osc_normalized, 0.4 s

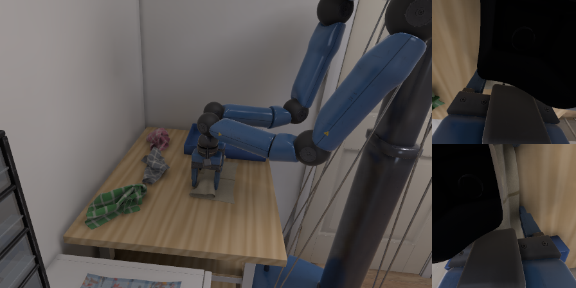R 460 -121 16, -1 1 -100, 98 -18 -1, 64. L 477 -5 18, 0 0 -100, -98 17 0, 67. Base. Camera 480 828 583, -3 -90 -44, -100 0 6

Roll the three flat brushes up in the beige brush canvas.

[-0.016, 0.004, 0.003, 0.000, 0.000, 0.000, -0.24, 0.000, 0.000, -0.004, 0.000, 0.000, 0.000, -0.30, 0.000, 0.000, 0.000]
